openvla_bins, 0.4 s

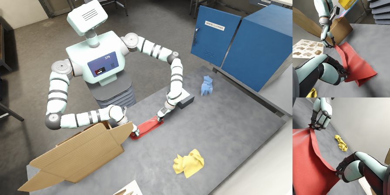R -64 224 906, 21 67 71, 78 32 -54, 0, tips 13 36 103, 18 47 104, 3 48 104. L 99 137 956, 7 60 80, 79 -52 32, 0, tips 13 -35 103, 17 -47 104, 4 -48 105. Base. Camera 925, -7 -60 -79

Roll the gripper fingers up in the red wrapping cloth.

140 152 132 128 129 128 0 128 128 128 128 128 128 128 128 128 140 153 131 128 128 128 0 128 128 128 128 128 128 128 128 128 128 128 128
